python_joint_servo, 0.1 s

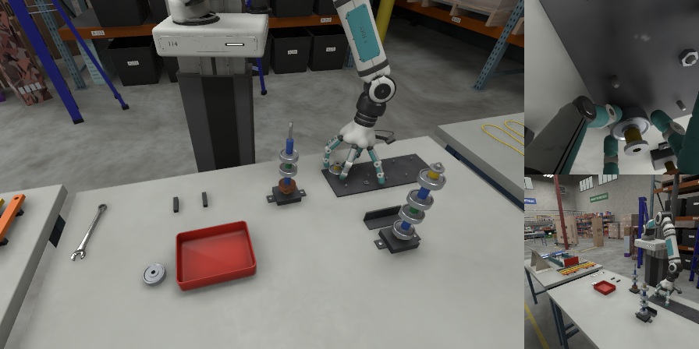R joints -67 65 84 -22 40 137, 328 482 16, 17 -21 -96, 58 -77 27, 59, tips 0 4 139, 110 -36 130, 33 43 148, -33 43 148, -110 -36 130. Torso joints 767. Base. Camera 999 274 575, -74 -6 -67, -7 100 -1
arm.servo_j([-1.170, 1.138, 1.466, -0.377, 0.701, 2.399])
arm.gripper.move(0.059)
arm.move_thumb(0.000, 0.004, 0.139)
arm.move_index(0.110, -0.036, 0.130)
arm.move_middle(0.033, 0.043, 0.148)
arm.move_ring(-0.033, 0.043, 0.148)
arm.move_little(-0.110, -0.036, 0.130)
torso.move(0.767)
base.move(0.000, 0.000, 0.000)

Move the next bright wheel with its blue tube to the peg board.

arm.gripper.move(0.065)
arm.move_index(0.111, -0.036, 0.129)
arm.move_middle(0.035, 0.048, 0.147)
arm.move_ring(-0.036, 0.048, 0.147)
arm.move_little(-0.111, -0.036, 0.129)
